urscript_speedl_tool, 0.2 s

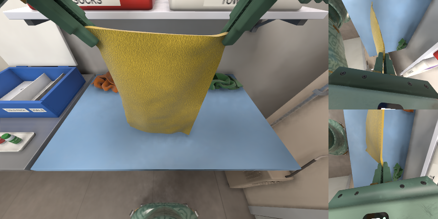R 109 58 210, -17 91 38, -28 -41 87, 3. L -120 58 208, 52 82 22, 21 -38 90, 5. Base. Head 0 50. Camera 1230, 0 77 64, 100 0 0

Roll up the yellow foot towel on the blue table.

speedl(in_tool([0.000, 0.000, 0.000, 0.00, 0.00, 0.00]), a=5) # right
rq_move(255) # right
speedl(in_tool([0.000, 0.000, 0.000, 0.00, 0.00, 0.00]), a=5) # left
rq_move(238) # left
set_base([0.000, 0.000, 0.00])
set_head([0.00, 0.00])
